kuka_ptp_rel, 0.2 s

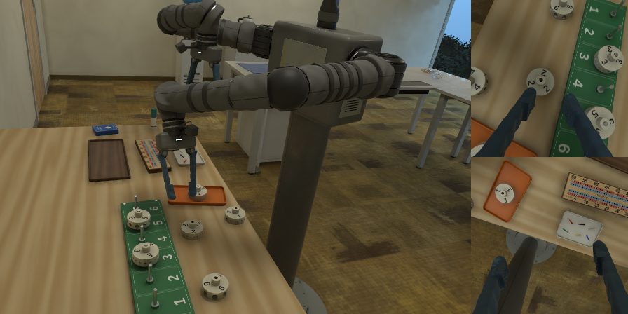R joints 95 50 -77 135 -119 124 -148, 347 -176 280, 0 0 -100, 20 -98 0, 124. L joints 90 4 -110 78 -141 120 113, 557 69 106, 11 48 -87, 98 -18 2, 41. Camera 996 793 637, -58 -69 -44, -79 60 11

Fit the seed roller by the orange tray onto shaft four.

L: PTP_REL {A1 -1.03, A2 4.61, A3 1.83, A4 9.17, A5 0.43, A6 4.76, A7 11.40}
